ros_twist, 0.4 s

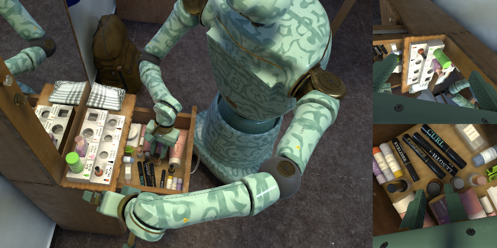R 483 -41 80, 31 15 -94, 46 -89 1, 29. L 740 96 358, 14 -60 -78, 59 -58 56, 110. Base. Camera 801 358 1133, -39 -35 -85, -75 65 8

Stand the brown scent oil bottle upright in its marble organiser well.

right_twist: {linear: {x: 0.010, y: 0.005, z: -0.030}, angular: {x: 0.02, y: 0.01, z: 0.00}}
right_gripper: {position: 0.029}
left_twist: {linear: {x: 0.000, y: 0.000, z: 0.000}, angular: {x: 0.00, y: 0.00, z: 0.00}}
left_gripper: {position: 0.110}
cmd_vel: {linear: {x: 0.000, y: 0.000}, angular: {z: 0.000}}
